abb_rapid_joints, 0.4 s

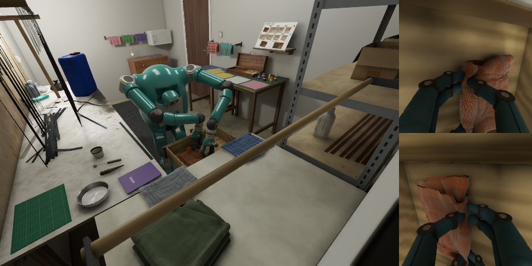R joints 74 -1 -86 71 -121 93 165, 353 76 742, 13 -30 -95, -24 92 -32, 2, tips 0 -9 143, 12 9 145, -12 10 146. L joints 78 45 -99 89 -98 39 -19, 475 101 742, 13 -28 -95, 12 -95 30, 3, tips 0 11 144, 12 -9 144, -12 -9 145. Torso joints 487. Base. Camera 1307 -341 1554, -76 36 -54, 46 88 -5
T_ROB_R: MoveAbsJ [74.2,-0.6,-86.0,71.4,-121.3,93.5,165.3], vmax, fine, tool0;
T_ROB_R: g_MoveTo 1.5;
T_ROB_R: Set_thumb [0.0,-9.1,143.4];
T_ROB_R: Set_index [11.5,9.3,145.2];
T_ROB_R: Set_middle [-11.5,9.8,145.8];
T_ROB_L: MoveAbsJ [78.0,44.7,-99.2,88.6,-98.0,38.7,-18.9], vmax, fine, tool0;
T_ROB_L: g_MoveTo 2.7;
T_ROB_L: Set_thumb [0.0,10.8,143.8];
T_ROB_L: Set_index [11.5,-8.5,144.3];
T_ROB_L: Set_middle [-11.5,-9.4,144.8];
Set_torso [486.6];
Set_base [0.0,0.0,0.0];

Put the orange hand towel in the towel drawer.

T_ROB_R: MoveAbsJ [74.4,-1.9,-86.2,69.7,-121.3,94.1,165.5], vmax, fine, tool0;
T_ROB_R: g_MoveTo 4.9;
T_ROB_R: Set_thumb [0.0,-14.5,144.7];
T_ROB_R: Set_index [11.5,14.0,146.1];
T_ROB_R: Set_middle [-11.5,14.0,146.0];
T_ROB_L: MoveAbsJ [77.5,45.4,-98.9,88.8,-97.6,37.9,-20.4], vmax, fine, tool0;
T_ROB_L: g_MoveTo 3.8;
T_ROB_L: Set_thumb [0.0,14.0,144.0];
T_ROB_L: Set_index [11.5,-13.7,145.5];
T_ROB_L: Set_middle [-11.5,-13.9,145.9];
Set_base [0.2,-0.2,0.0];
